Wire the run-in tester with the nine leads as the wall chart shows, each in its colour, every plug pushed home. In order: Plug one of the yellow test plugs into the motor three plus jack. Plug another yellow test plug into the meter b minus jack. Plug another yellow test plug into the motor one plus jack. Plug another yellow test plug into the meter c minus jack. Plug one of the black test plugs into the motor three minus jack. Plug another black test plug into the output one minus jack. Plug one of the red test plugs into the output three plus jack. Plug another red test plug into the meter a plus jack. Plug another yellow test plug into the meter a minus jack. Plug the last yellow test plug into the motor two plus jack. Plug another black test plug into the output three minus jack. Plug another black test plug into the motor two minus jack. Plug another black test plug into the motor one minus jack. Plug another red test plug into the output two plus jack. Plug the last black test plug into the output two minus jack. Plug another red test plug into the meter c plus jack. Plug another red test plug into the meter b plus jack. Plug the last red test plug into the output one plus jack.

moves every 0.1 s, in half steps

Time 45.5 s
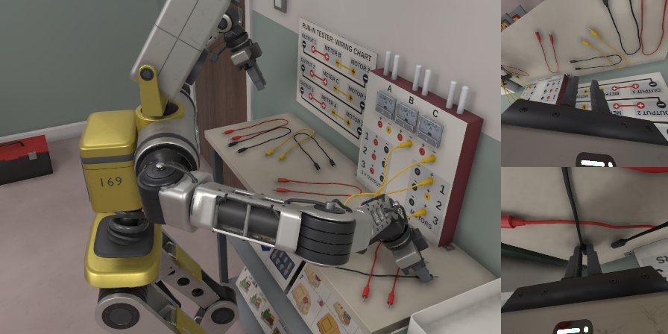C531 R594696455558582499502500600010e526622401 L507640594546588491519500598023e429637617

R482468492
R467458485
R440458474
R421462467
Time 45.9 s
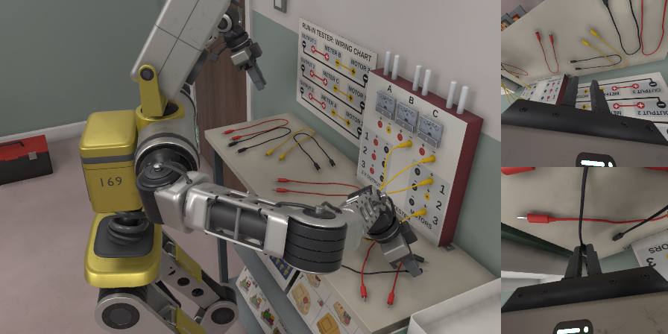C531 R584687450558582499502500600010e521618393 L507640594546588491519500598023e429637617

R411466468499498501500e450482440
R407468479496496501500e454480450
R416474512492488500500e480482481
R427478548487480501500e511480515
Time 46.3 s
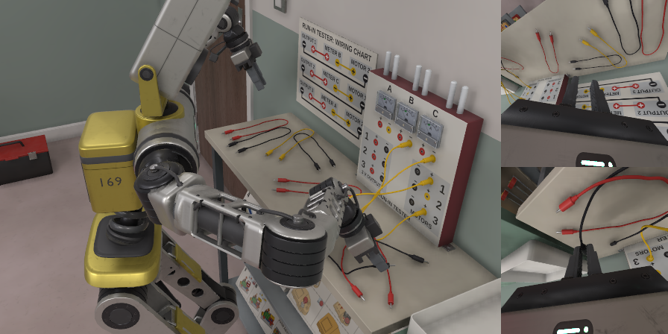C531 R565681449558581500495504600010e513614383 L507640594546588491519500598023e429637617

R436482578483472499500e539474551
R444484595482468498500
R465488598482470498500
R494494593485476498500
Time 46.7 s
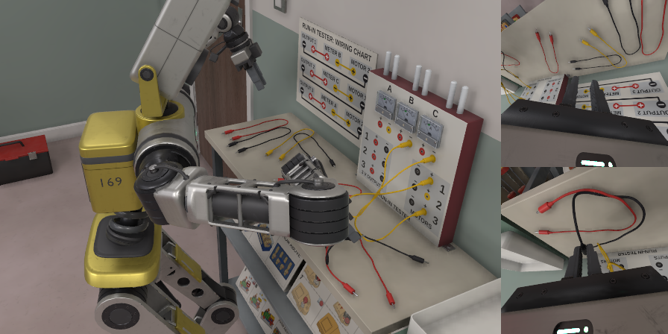C531 R555677469559581502473518595010e523609398 L507640594546588491519500598023e429637617

R532504588490482498500
R563510580493486498500e534504578
R582512577496488498500e527506573
R588514574497490497500e523512574
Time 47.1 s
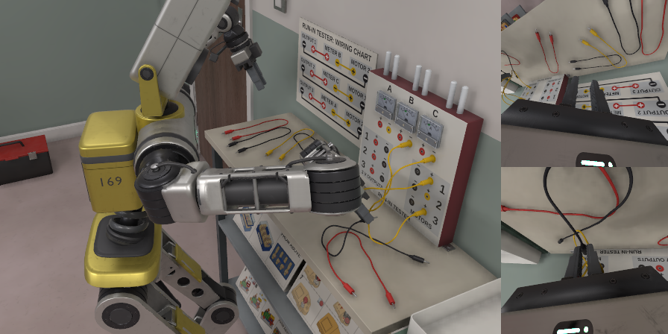C531 R569680488560580503464524590010e531609417 L507640594546588491519500598023e429637617

R587512567497492497500
R580510560497492497500
R569506545
R558502531
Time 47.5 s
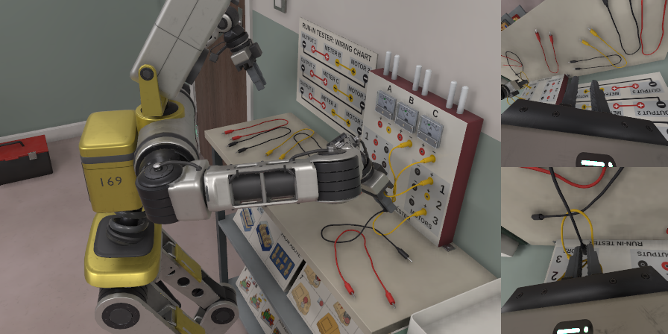C531 R585682500561579504460526588010e534614431 L507640594546588491519500598023e429637617

R549498520
R539498516
R529500511
R521500508500498500500
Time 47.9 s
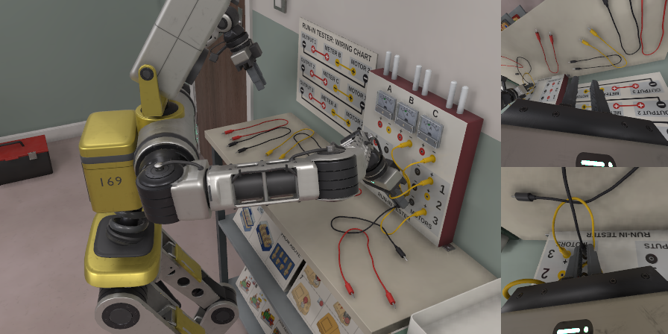C531 R593682503561579504460526588010e534617437 L507640594546588491519500598023e429637617

R514498503e501498513
R513498505
R508500503
hold
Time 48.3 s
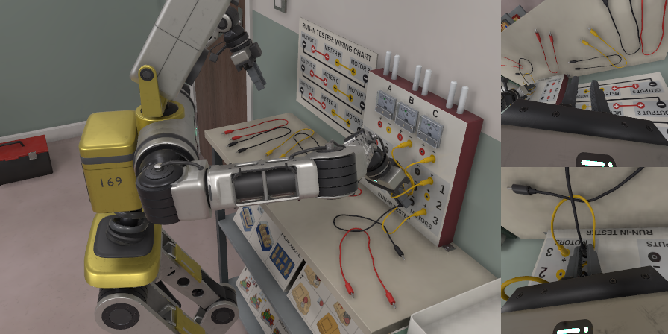C531 R594681504560580504460526588010e534616438 L507640594546588491519500598023e429637617

hold
R504500502
R513500505502500496500
R521498508502498493500
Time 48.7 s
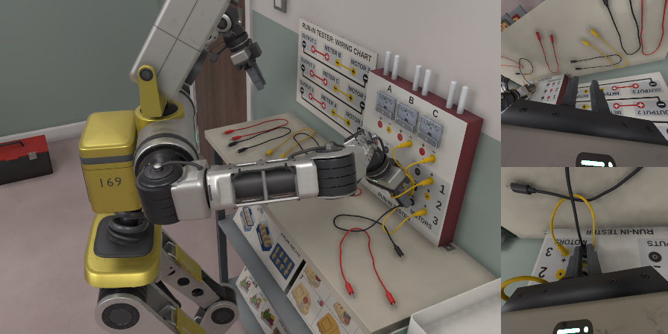C531 R595682504561579504461526588010e534617438 L507640594546588491519500598023e429637617

R525498509
R526498511503498494500
hold
hold
hold
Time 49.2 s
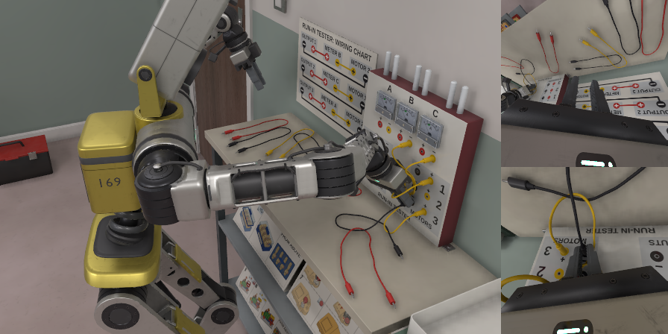C531 R596682504561579504460526588010e534618440 L507639594546588491519500598023e429637617

R521498508503498494513
R517498506
R506502503501500499500
R499502501500500500500
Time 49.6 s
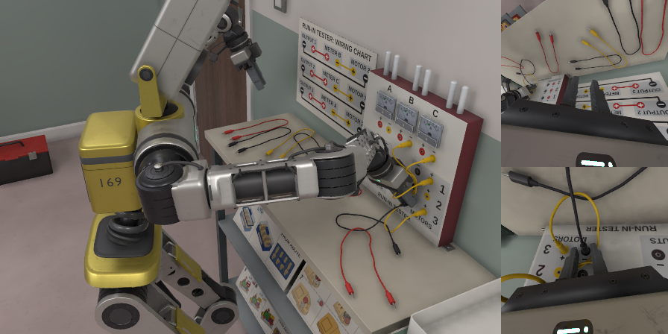C531 R597681505562578505460526588023e534617439 L507640594546588491519500598023e429637617

R489496497
R478490493500500500500
R464484487
R453478484e496470469
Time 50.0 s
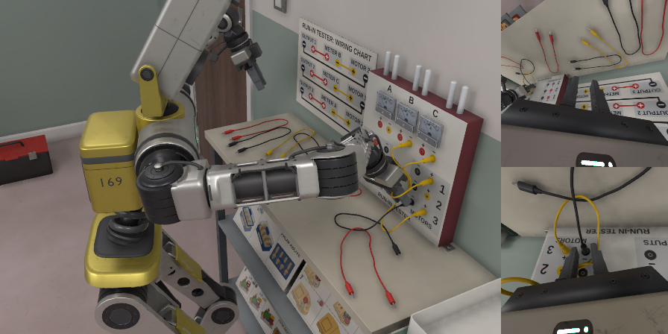C531 R592679503562579504460527588023e534615436 L507640594546588491519500598023e429637617

R443466479e493460466
R436454475
R437432473
R440410474
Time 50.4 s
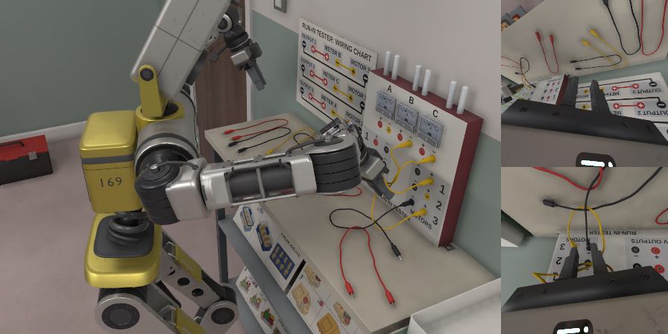C531 R579669498562578505460526588023e532606427 L507640594546588491519500598023e429637617

R444398475499502501500e475438464
R447400475500506503500e473438471
R456418473503516503500e475450479
R466440469504532502500
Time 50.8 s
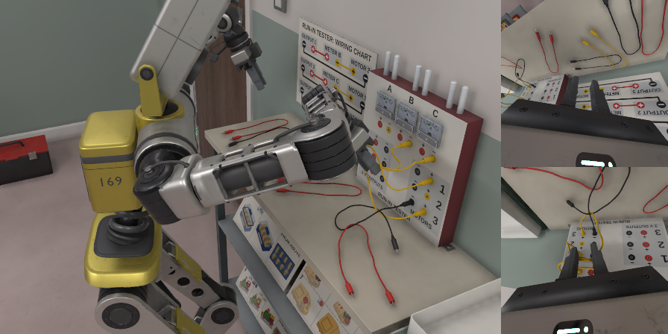C531 R567648492562579502465525590023e526593420 L507640594546588491519500598023e429637617

R479468465506550503500
R489490464508564503500
R494500462511570500500
R493502460511572500503e502494523
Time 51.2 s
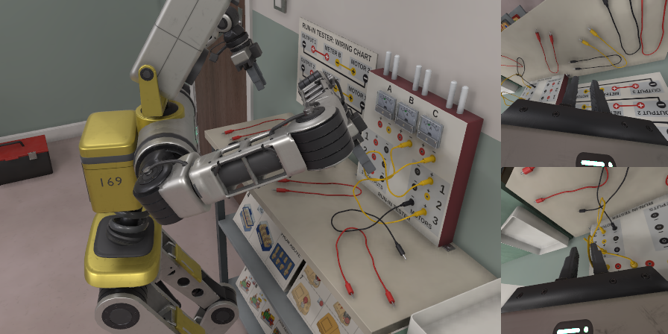C531 R564644484557580481508518598023e526591423 L507640594546588491519500598023e429637617

R493502460511572498500e501494521
R494504462510572496500e502500520
R497512465509570495500e501496521
R504526469507564493500e500494524
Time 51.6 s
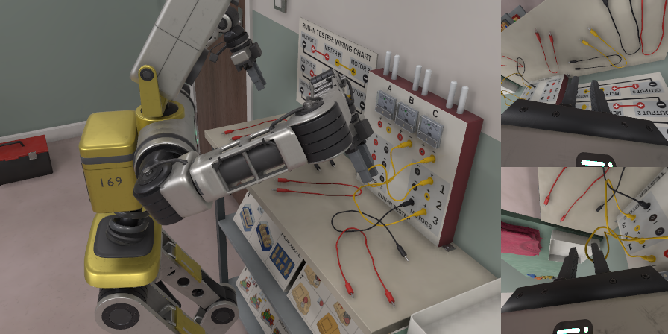C531 R563645476542581460558510581026e526590428 L507640594546588491519500598023e429637617

R518552481506554495500e512516527
R531578493504544496500e523544533
R543598499503538494500e527562538
R547608503503534494500e527572544
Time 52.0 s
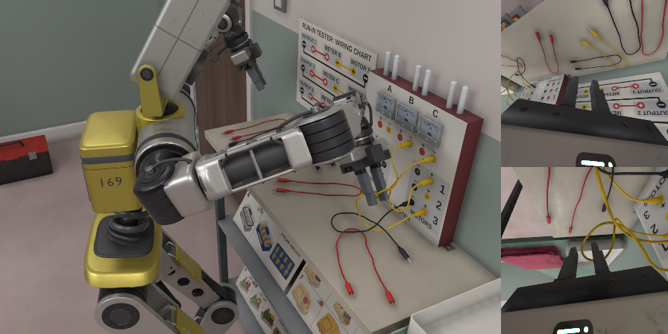C531 R569661473528582450584504554026e530598435 L507640594546588491519500598023e429637617

R545608505503530494500e521572546
R542600504503528494500
R531574504502520496500
R520548504501512499500
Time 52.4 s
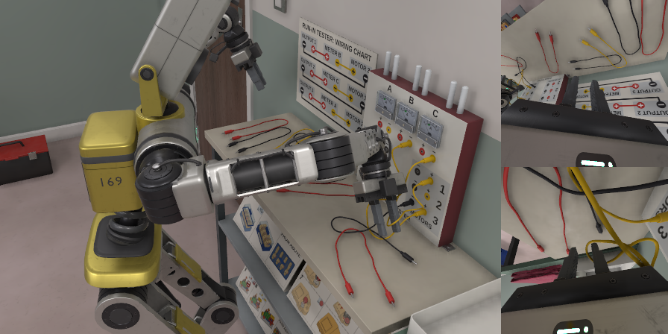C531 R578682474519582446594501535026e533613445 L507640594546588491519500598023e429637617

R510522502501506499500
hold
R501500499
hold
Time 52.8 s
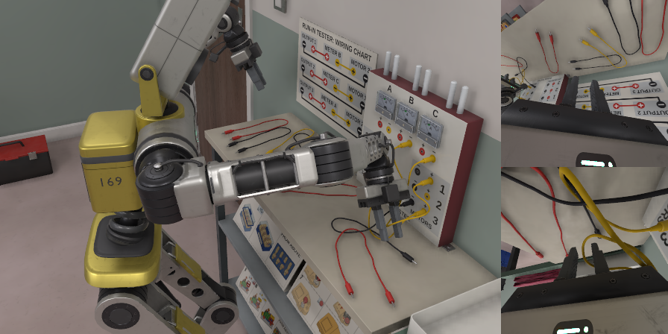C531 R579685474518582446595500532026e533616446 L507640594546588491519500598023e429637617

hold
hold
R508510503500490500500
R517520506500480500500
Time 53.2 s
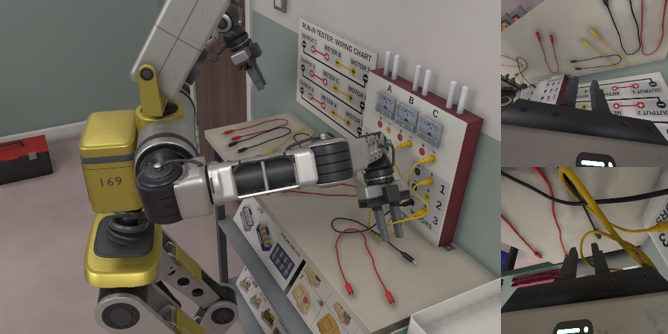C531 R580686474520582446594500535026e533616446 L507640594546588491519500598023e429637617

R525530509500472500500
R529536511500468500500
R525536509500476500500
R517530506500488500500
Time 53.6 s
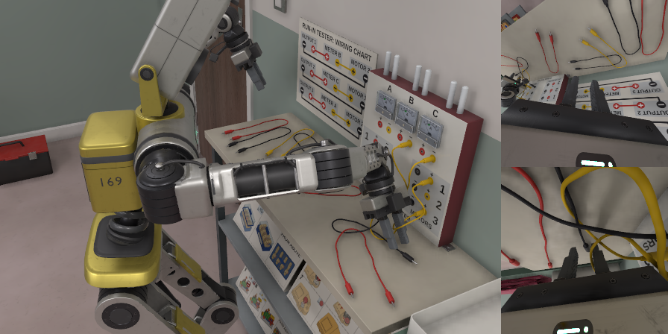C531 R586693476531582451584500553026e533620447 L507640594546588491519500598023e429637617

R508522503
R504516502
R500510500
hold
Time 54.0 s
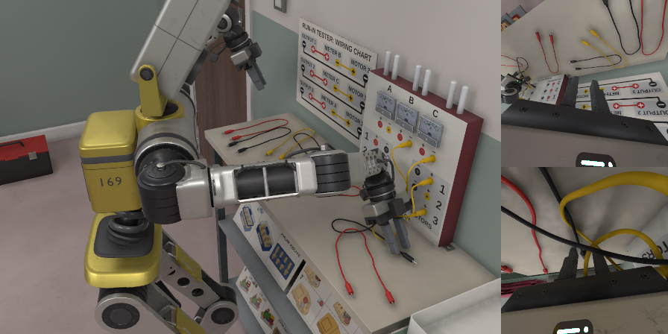C531 R587696477532582452584500555026e533623448 L507640594546588491519500598023e429637617

R500504500
R500504500500500500474
hold
hold
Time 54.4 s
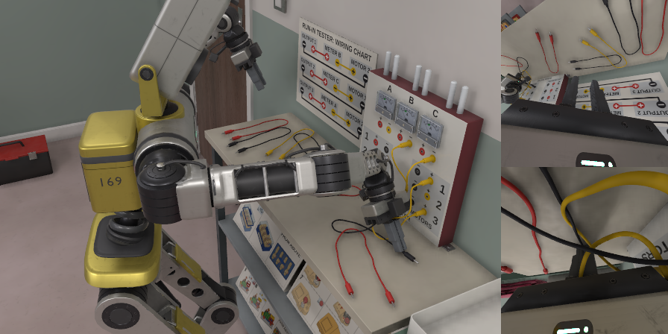C531 R587696477532582452584500555002e533623448 L507640594546588491519500598023e429637617

hold
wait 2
R500502500500500500521
R500500500
R500496500
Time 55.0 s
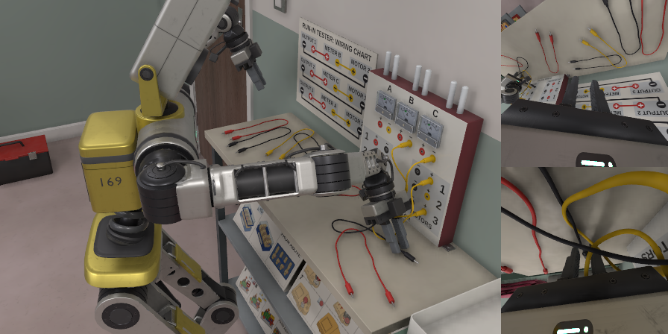C531 R587696477532581452583500555022e533623448 L507640594546588491519500598023e429637617

R499488501
R491474505e500478500
R483464511e499468499
R471454519e497464497
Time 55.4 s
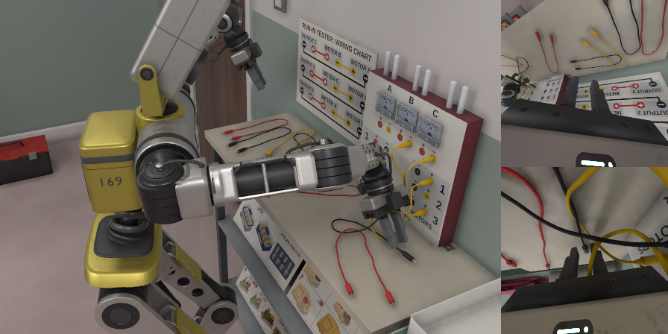C531 R585691478532581452583500555023e533619448 L507640594546588491519500598023e429637617

R462446524e496462498
R456444527e494460503
R455444528
R455442528
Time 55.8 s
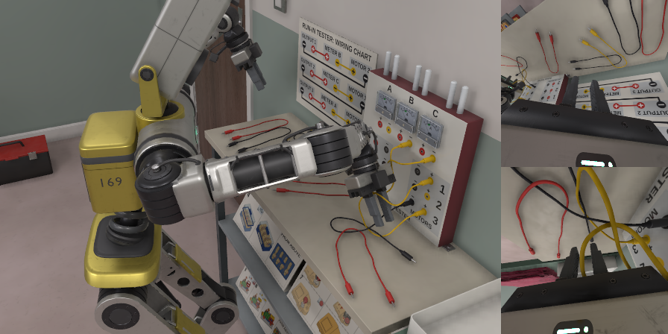C531 R576679484532581452583499555023e532610448 L507640594546588491519500598023e429637617

R455442528
R456446527
R461452525
R471464519
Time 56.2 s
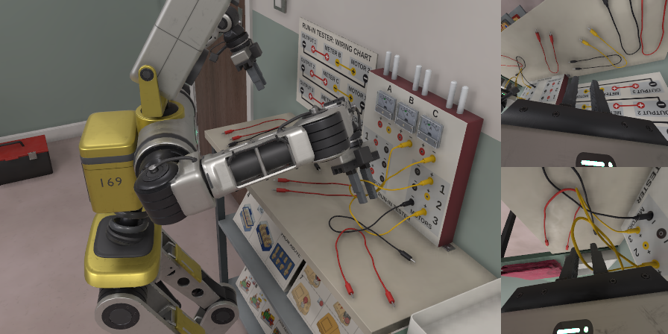C531 R566667490532582452584499555023e530603449 L507640594546588491519500598023e429637617

R481476512
R491488505
hold
hold
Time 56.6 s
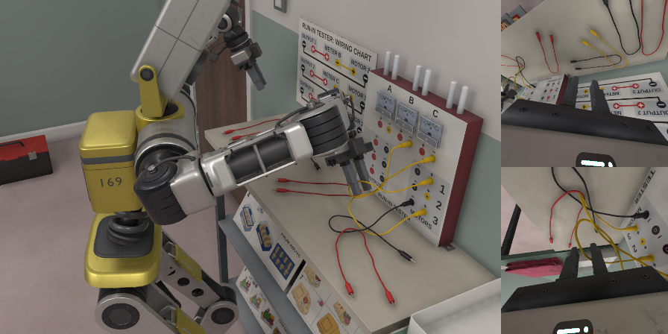C531 R563664491532582452584500555023e529601450 L507640594546588491519500598023e429637617

hold
hold
R491502508500496500500e497492508
R481502520499492499497
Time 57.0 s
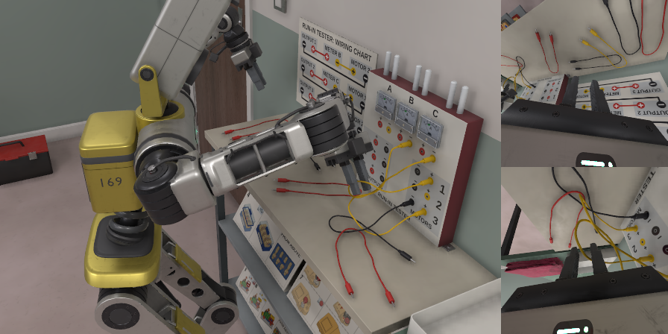C531 R563664492532582452583500556023e529600450 L507640594546588491519500598023e429637617

R467500538499484499500
R456502552497478500500
R451506559496476498500
R454514556497474497500
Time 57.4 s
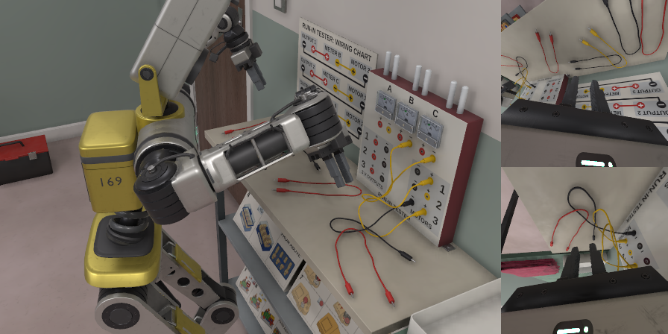C531 R554664502540580456574500568020e527600458 L507640594546588491519500598023e429637617

R467534550497468497500
R483552538496466496500
R499560523496470496500e498520521
R514562509499478496500
